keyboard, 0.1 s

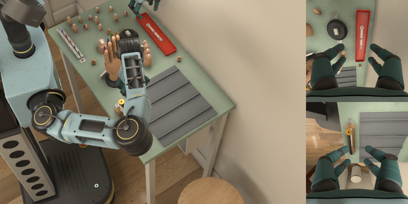R -79 1256 844, 0 100 0, 83 0 56, 35, tips 18 -25 131, 19 26 131, -19 25 131, -19 -25 131. L -38 1285 1256, 9 99 6, 83 -11 54, 57, tips 19 37 131, 19 -36 131, -19 -37 131, -19 37 131. Base. Camera 2227, 0 85 53, 100 1 0

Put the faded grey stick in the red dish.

esc
